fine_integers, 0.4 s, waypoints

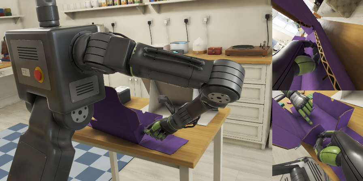R 266 -150 844, -57 47 -67, 73 67 -14, 0, tips 33 78 94, 28 109 122, 5 40 64, -10 38 58, -22 38 55. L 348 74 794, 28 -35 -90, 13 94 -32, 0, tips 33 -78 95, 29 -110 122, 5 -40 64, -10 -38 59, -22 -37 54. Base. Camera -434 -757 1335, 71 64 -29, 65 -75 -8
26621,-15019,84412,-10007,-20939,-2542,0,3261,7816,9436,2793,10851,12176,504,4036,6364,-991,3792,5847,-2196,3760,5469,34837,7411,79390,1151,27964,-4920,0,3297,-7847,9464,2855,-10983,12169,545,-4042,6419,-975,-3752,5862,-2156,-3749,5443,0,0,0

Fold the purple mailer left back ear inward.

25154,-11140,83530,-9548,-20663,-2295,0,3272,7870,9481,2905,11026,12110,502,4037,6355,-996,3804,5844,-2176,3766,5472,34859,7733,78633,1239,28011,-4490,0,3294,-7855,9467,3052,-9876,12471,543,-4043,6410,-981,-3756,5854,-2173,-3760,5526,4,-1,-1
